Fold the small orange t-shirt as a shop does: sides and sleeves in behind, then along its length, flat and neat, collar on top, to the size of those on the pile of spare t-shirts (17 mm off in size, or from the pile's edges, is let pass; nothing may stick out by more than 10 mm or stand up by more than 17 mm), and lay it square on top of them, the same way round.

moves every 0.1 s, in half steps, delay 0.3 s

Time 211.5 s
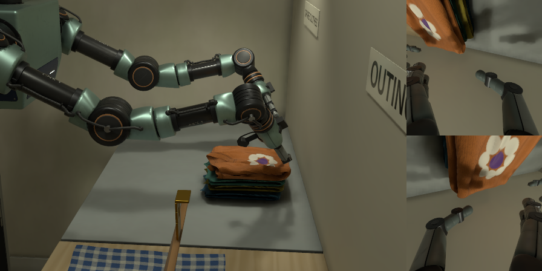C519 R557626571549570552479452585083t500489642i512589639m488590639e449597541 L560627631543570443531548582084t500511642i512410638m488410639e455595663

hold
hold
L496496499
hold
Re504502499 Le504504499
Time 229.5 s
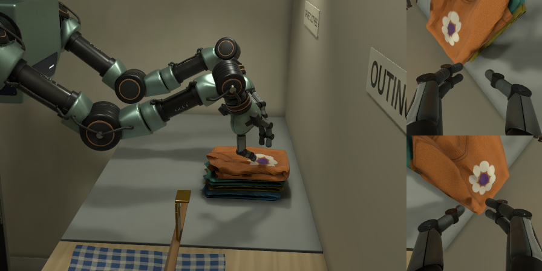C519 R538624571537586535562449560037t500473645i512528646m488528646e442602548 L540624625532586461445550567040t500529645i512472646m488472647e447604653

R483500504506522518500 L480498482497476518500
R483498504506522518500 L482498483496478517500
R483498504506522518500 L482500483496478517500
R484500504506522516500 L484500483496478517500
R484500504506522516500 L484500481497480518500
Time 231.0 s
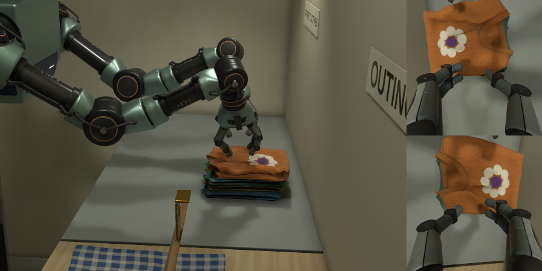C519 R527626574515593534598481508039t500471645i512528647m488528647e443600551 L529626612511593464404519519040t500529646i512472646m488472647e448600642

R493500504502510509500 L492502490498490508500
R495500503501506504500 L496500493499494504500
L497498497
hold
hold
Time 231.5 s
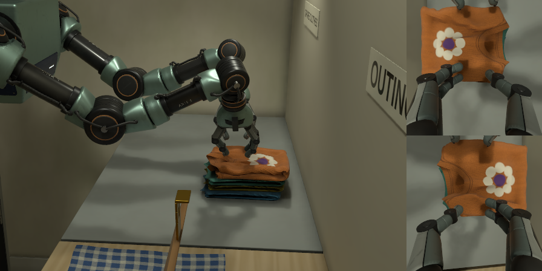C519 R525627575510593535599491495039t500471645i512528647m488528647e444599551 L527627608506593464401509506040t500529646i512472646m488472647e448599641

hold
hold
hold
L500498502
hold
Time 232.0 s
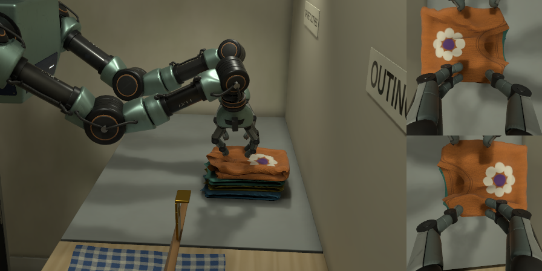C519 R525627575510593535599491495039t500471645i512528647m488528647e444599551 L527627608506593464401509506040t500529646i512472646m488472647e448599640

hold
hold
R496502499 L498500500
R496506499 L498504500
R498508500 L496510501
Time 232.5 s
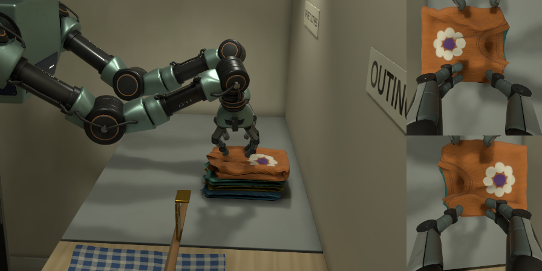C519 R525627575510593535599491495039t500471645i512528647m488528647e444599551 L527627608506593464401509506040t500529646i512472646m488472647e448598640

R498510501 L496512501
R498512501 L498512501
R498514501 L498512500
R498516500 L498514500
R496516499 L496514499
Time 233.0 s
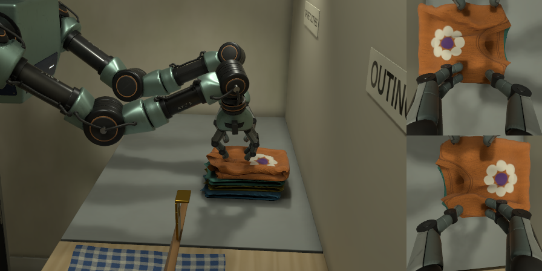C519 R525629575510593535599491495039t500471645i512528647m488528647e443600551 L527629608507593464401509506040t500529646i512472646m488472647e448599641

R498514500 L498516501
R498514500 L498514501
R498514500 L498512500
R496514501 L498512500
R498514501 L498512500
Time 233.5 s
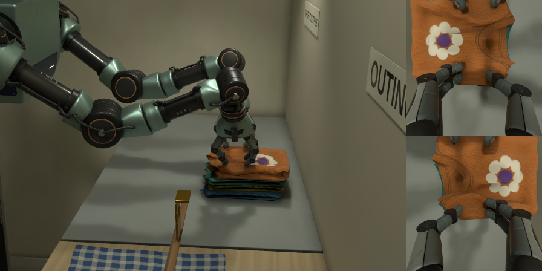C519 R525633575510593536599491495039t500471645i512528647m488528647e442601551 L527634608506593464401509506040t500529646i512472646m488472647e447600641

R498512500 L498512501
R498510500 L496510501
R498508500 L496508501
L498504500
L498502500
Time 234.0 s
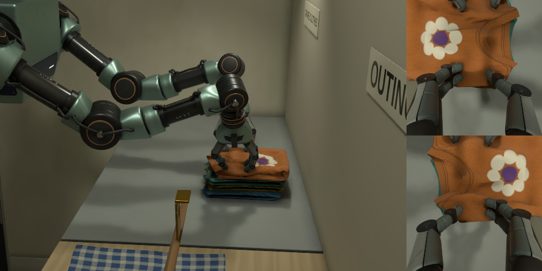C519 R525637575510593535599491495039t500471645i512528647m488528647e442602551 L527637608507593464401509506040t500529646i512472646m488472647e447601641

Lt500501500
hold
Lm500501500
R498500500
R498502500m500501500 Lt500502500
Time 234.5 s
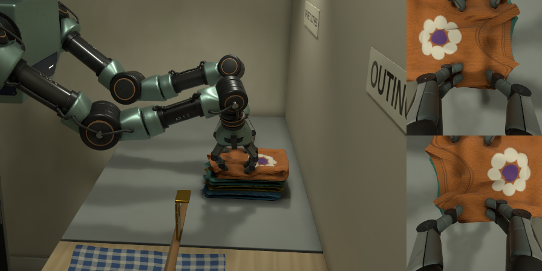C519 R525638575510593535599491495039t500471645i512528647m488528647e441602551 L527638608506593464401509506039t500528645i512472646m488472647e446602641

R496504501
R496502501 L496500499
R496500501 L496500501
R496500501 L494500500
R494500500t500500501 L494500500
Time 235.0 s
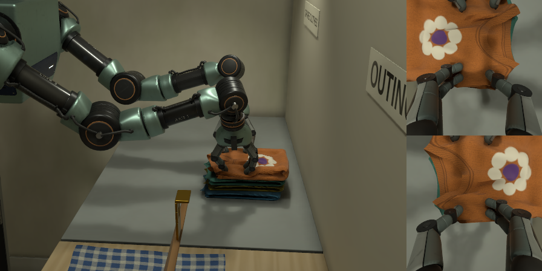C519 R525639575510593535599491495040t500471645i512528647m488528647e441603551 L527638608507593464401509506040t500529645i512472646m488473647e446602641

R494500500m500499500
R494500500 L494498500t500502501
R494500500
L494500499
Rt500498500m500498500 Lt500501501m500500499
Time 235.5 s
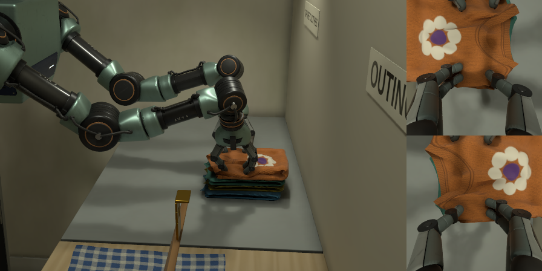C519 R524639575511593535599491495039t500472646i512528647m488529647e441603551 L526638608507593464401509506039t500529645i512472646m488472647e446602641

hold
R496500501
Rt500498500m500498500
R496500501t500498500 Lm500500501
Rm500498500
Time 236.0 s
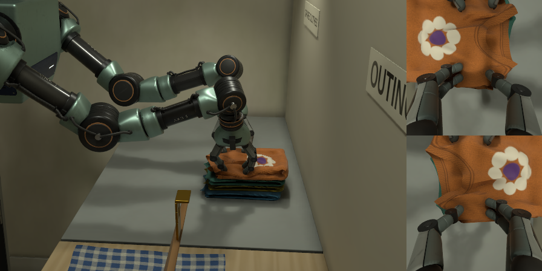C519 R524639575510593535599491495039t500472646i512528647m488529647e440604551 L526638608506593464401509506040t500529646i512472646m488472646e445603641

Rt500498500
Rt500498500
Lt500501500
R496500501 L496498501
R494500500
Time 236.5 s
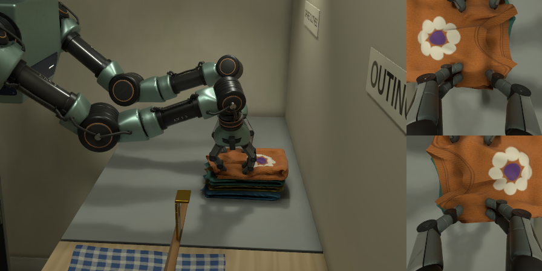C519 R524639575510593535599491495039t500471645i512528647m488528647e440604551 L526638608506593464401509506040t500529646i512472646m488472647e445603641

R494500500 L496500501t500502500
R494500500 Lm500501500
R494500500t500498501 L494500500
R492500500m500497499
hold
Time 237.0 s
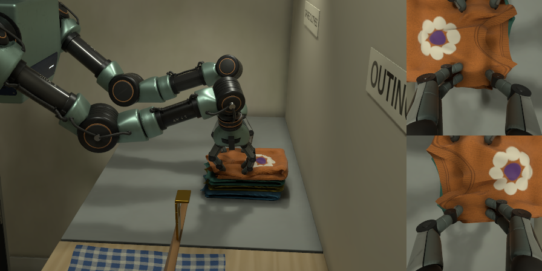C519 R523639575510593535599491495040t500471645i512528647m488528647e440604551 L525638608507593464401509506040t500529646i512472646m488472647e445603641

R494500500 L496498499t500501500
hold
Rt500499500
Rm500499500
Lm500502499
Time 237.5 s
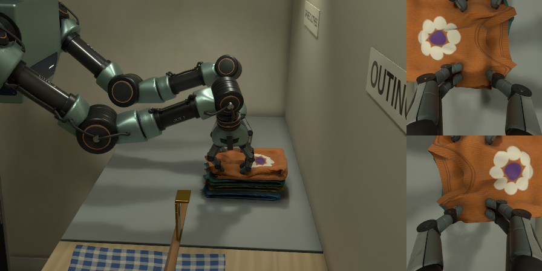C519 R522639575510593535599491495039t500471646i512528647m488527646e439605551 L525638608506593464401509506040t500529645i512472646m488472647e445604641

hold
hold
hold
hold
hold
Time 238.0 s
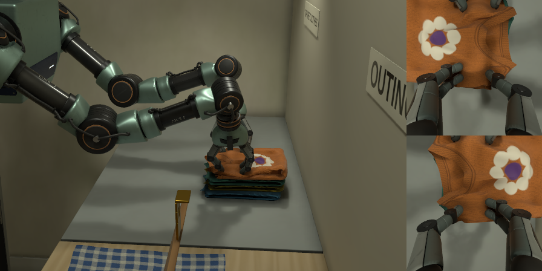C519 R522639575510593535599491495039t500471645i512528647m488527646e439605551 L525638608506593464401509506040t500529645i512472646m488473646e444604641

Rm500500501
Lm500500501
hold
Rt500498501m500499500
R496500501
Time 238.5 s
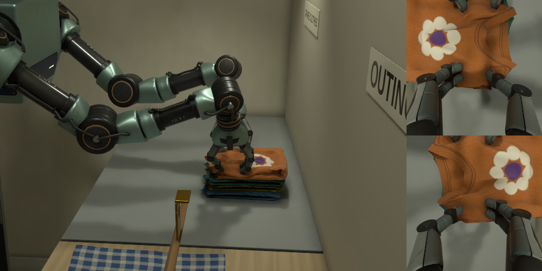C519 R522639575510593535599491495039t500471645i512528647m488528647e439605551 L525638608506593464401509506039t500529645i512472646m488473646e444604641

Lm500500499
R496500501
R496500501 L496498501
R493500502t500498500
hold
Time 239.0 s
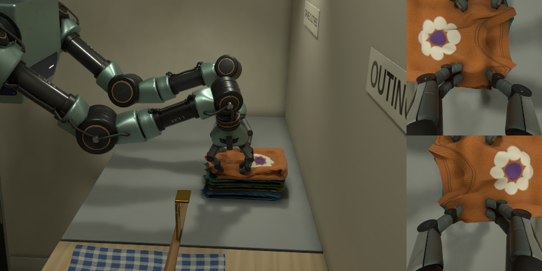C519 R522639575510593535599491495039t500471646i512528647m488528647e439605551 L525638608506593464401509506040t500529645i512472646m488473647e444604641

L496500499
R496500501m500499499
Lm500500501
hold
Rm500498500
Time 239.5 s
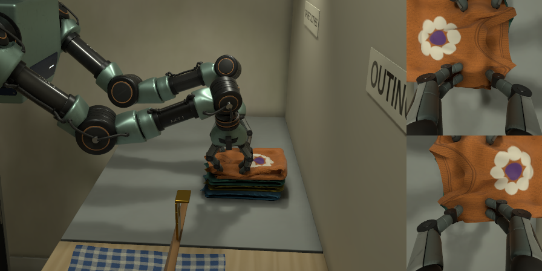C519 R522639575510593535599491495040t500471646i512528647m488528647e439606552 L524638608506593464401509506040t500529645i512472646m488472646e444604641

Rm500498500
Lm500501500
L498498500
R498496501 L498494500
R498492501 L498490501
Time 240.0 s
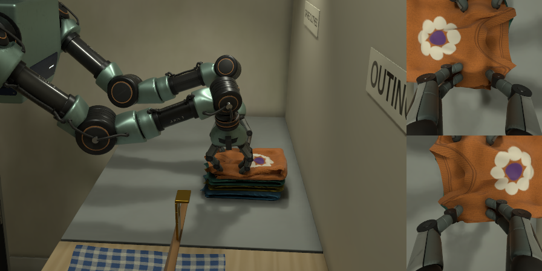C519 R522639575510593535599491495040t500471646i512528647m488528646e438606552 L524638608507593464401509506040t500529645i512472646m488472647e444604641

R498488501 L498486501
R496482499t500499500m500498500 L498484501
R498478500m500499500 L498480500t500499500
R500474500t500501500m500501500 L498476500t500499500
R500468500m500501500 L498468500
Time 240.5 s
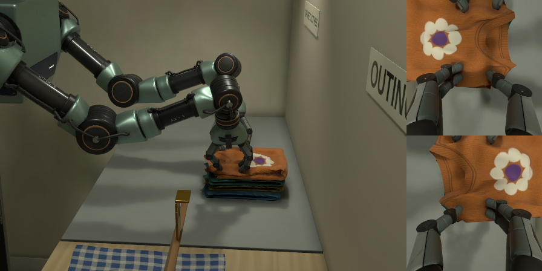C519 R521638575510593535599491495040t500470646i512528647m488528646e439605552 L525637608507593464401509506041t500530645i512472646m488472647e444604641

R500464498 L500464502
R503462497500500498500 L503464503
R505466495 L507468506499500498500
R509468496500500498500 L509470506
R512470495501500496500 L510470509501500496500
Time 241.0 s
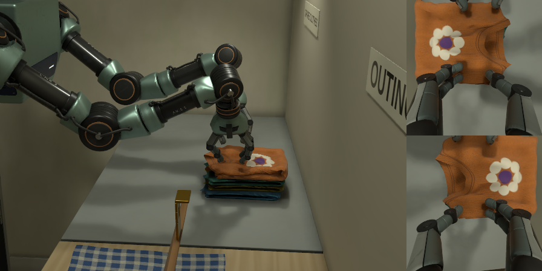C519 R522630575510593535599491495040t500471646i512528647m488527646e440603552 L525629609507593464401509506040t500529645i512472646m488472647e446602640

R512472493499500496500 L512474509501500496500
R514474493499500496500 L512476509499500496500
R514476493499500496500 L514478510499500496500
R514478493 L514482510499500496500
R514482493501500496500 L515482508499500496500
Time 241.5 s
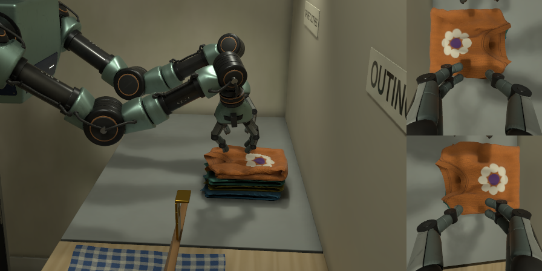C519 R525623574513593535599488495040t500471646i512528647m488527646e443600551 L528622610509593464401512506040t500529645i512472646m488472647e449598641

R514484493501500496500 L513484507501498496500
R512486493499500496500 L511488507501498496500
R510488494499500496500 L510490509499500496500
R509490496 L508490508
R507492498 L505492505500500498500
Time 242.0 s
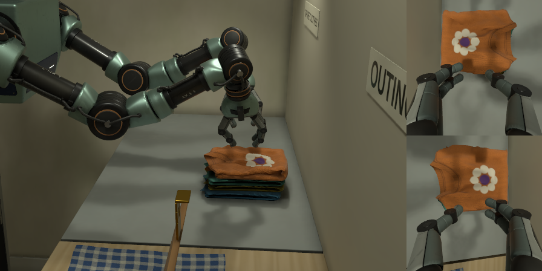C519 R530618572516592536599485495040t500471646i512528647m488527646e446596549 L532618613512592464401515505040t500529645i512472646m488472647e452595643

R503494497500500498500 L503496503500500498500
R500496498
hold
hold
hold
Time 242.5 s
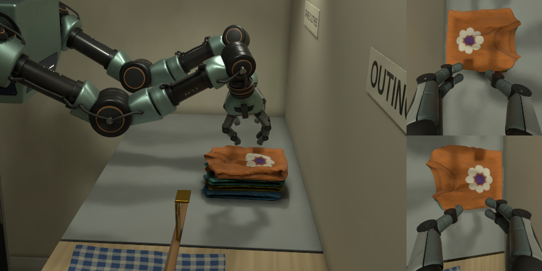C519 R532617571517592535598483495040t500471646i512528647m488527646e448593548 L535617614514592463402517506040t500529645i512472646m488472647e453593645

R502500500 L493498496502500500500t500495500i500506500m500506499
R508502502500500498500 L487500493503500503500i500510500
R512502501 L484502490503500503500t500495500i500505500m500506500
R514502502499502498500 L482504489503500503500t500495500i500505500m500505500
R514504503499502498500 L480504489505500505500t500495500i500503500m500504500
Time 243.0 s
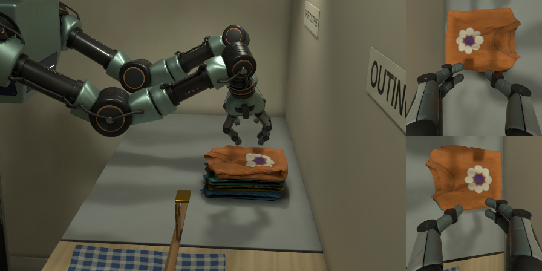C519 R533617571518592536598483495040t500471646i512528647m488527646e448593548 L534617614514592464402517506035t500527645i512474646m488475647e453593644

R514506503 L480504489505500505500t500498500i500502500m500501500
R516508502501500496500 L480506489505498505500t500495499i500505499m500504499
R516508502 L480508489505498505500t500499500i500501500m500501500
R514510503499500496500 L481510487507500506500t500495499i500503499m500504499
R514510503 L480512489507500506500t500499500i500501500m500501500
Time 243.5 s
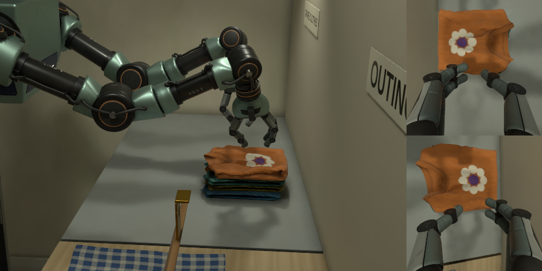C519 R537618572519592535598482494040t500471646i512528647m488527646e450590548 L530618611511594467401513506023t500520645i512481647m488480646e451595641

R514512503 L482514489507500506500t500501500i500499500
R512514503500500498500 L484514490507500506500m500499501
R510516502501500496500 L484514490507500506500
R510516502499500496500 L485516492507500506500
R510516502499500496500 L485518492506500508500
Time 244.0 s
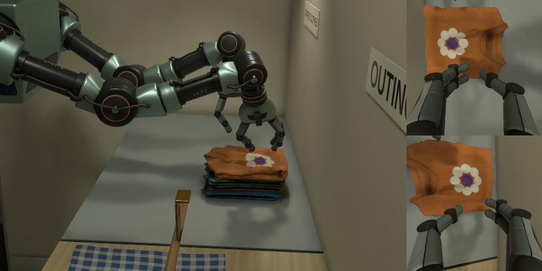C519 R542622573522591535598479494040t500471646i512528647m488527646e451587548 L526622608506596473400508506017t500517645i512483646m488483646e449596637

R508518502 L487518493507498506500
R506520501 L489518495
R504520501500500498500 L491520496501500502500
R502520500 L493520496
R500520500 L493520496
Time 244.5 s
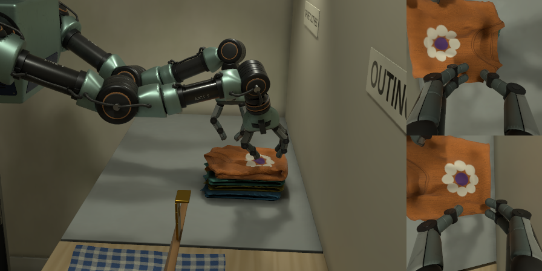C519 R545627573524591535597477494040t500471646i512528647m488527646e452585548 L523627606500598478400502506020t500519645i512482646m488482647e448595634

R500518502 L492520498
R500518502 L494518499
R500518502 L496518499
R498516501 L496518499
R496514501 L496516501
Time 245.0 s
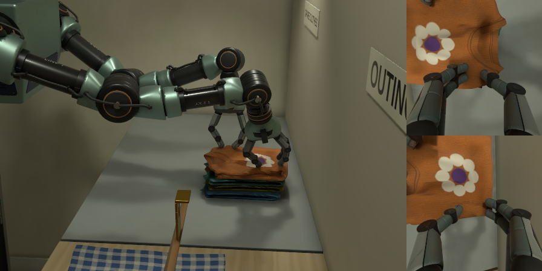C519 R547633573524590535597476494040t500471646i512528647m488527646e452584547 L521633605499598479400500506020t500519645i512482646m488482647e447598633

R496512501 L498512501
R494508500
L500502500
R494500500 L500500500
R494498500
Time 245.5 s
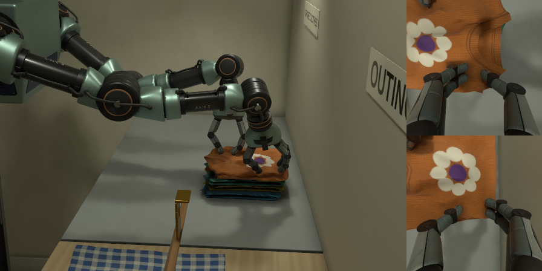C519 R547637574524590535597476494039t500471646i512528647m488527646e453583547 L521637605499598479400500506020t500519645i512482646m488482647e445599633

L500498500
R494500500 L500498500m500499500
hold
hold
Rt500498500
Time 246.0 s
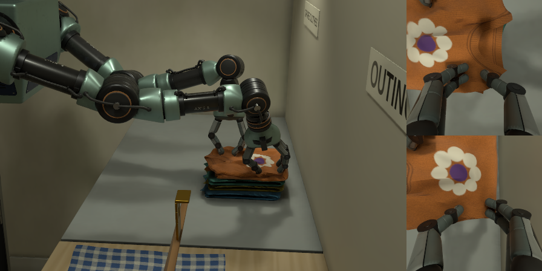C519 R546637573524590535597476494038t500472645i512528647m488527646e452585547 L521637604499598479400500506020t500519645i512482646m488483647e446599633

hold
hold
R496494501 L498496501m500498500
R496490501t500497501 L498492501
R496486501 L498486501
